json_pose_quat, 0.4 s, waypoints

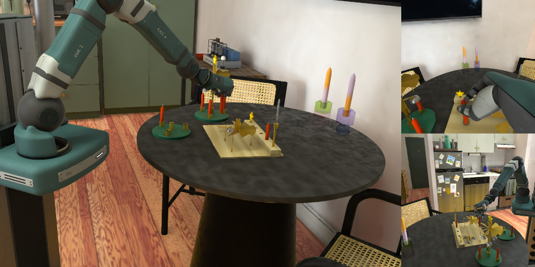R 355 596 906, -19 69 -70, 95 32 6, 1, tips 16 35 124, 16 58 126, 7 44 63. Base. Camera 781 -767 1296, -32 88 -36, 93 36 5
{"arm": {"position": [0.355, 0.596, 0.906], "rotation": [0.297, -0.529, -0.756, -0.246], "gripper": 0.001, "thumb": [0.016, 0.035, 0.124], "index": [0.016, 0.058, 0.126], "middle": [0.007, 0.044, 0.063]}, "base": [0.000, 0.000, 0.000]}

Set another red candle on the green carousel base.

{"arm": {"position": [0.268, 0.560, 0.888], "rotation": [0.313, -0.499, -0.775, -0.227], "gripper": 0.000, "thumb": [0.016, 0.045, 0.121], "index": [0.018, 0.048, 0.122]}}
